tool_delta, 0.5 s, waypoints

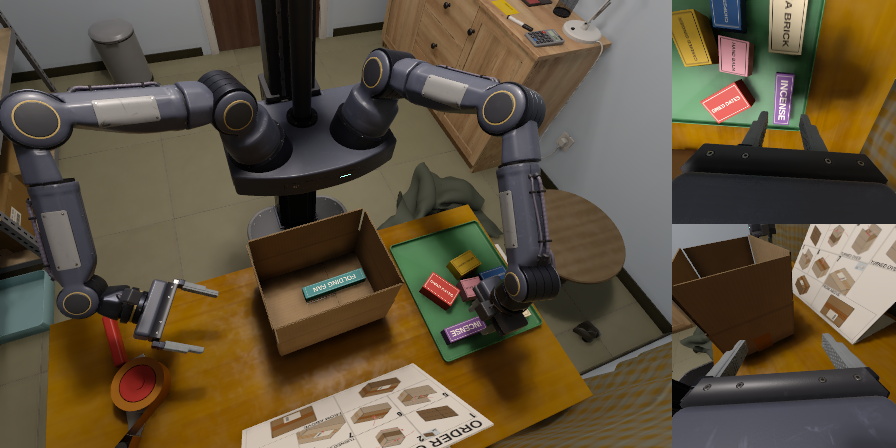R -223 763 222, 90 42 -7, -7 0 -100, 108. L 391 798 248, 0 100 0, 34 0 -94, 45. Base. Camera 918, 6 85 52, 100 -7 0

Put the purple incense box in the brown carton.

R500500500 L501499590500500500515 B500500500
